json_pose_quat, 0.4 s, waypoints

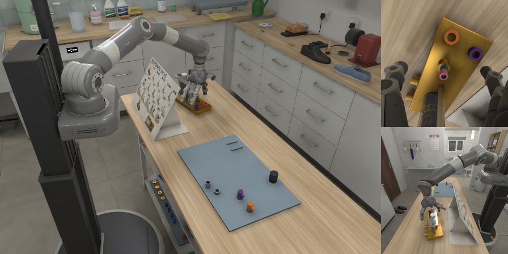R 574 489 67, -3 -2 -100, -68 -73 4, 138, tips 0 -81 179, 30 123 159, 0 80 181, -30 124 157. Base. Camera 268 -1061 936, 14 81 -57, 99 -17 0
{"arm": {"position": [0.574, 0.489, 0.067], "rotation": [0.017, 0.931, -0.364, -0.011], "gripper": 0.138, "thumb": [0.000, -0.081, 0.179], "index": [0.030, 0.123, 0.159], "middle": [0.000, 0.080, 0.181], "ring": [-0.030, 0.124, 0.157]}, "base": [0.000, 0.000, 0.000]}

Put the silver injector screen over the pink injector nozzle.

{"arm": {"position": [0.574, 0.489, 0.069], "gripper": 0.152, "thumb": [0.000, -0.093, 0.176], "index": [0.030, 0.126, 0.156], "middle": [0.000, 0.091, 0.178], "ring": [-0.030, 0.124, 0.158]}, "base": [0.000, 0.000, -0.001]}
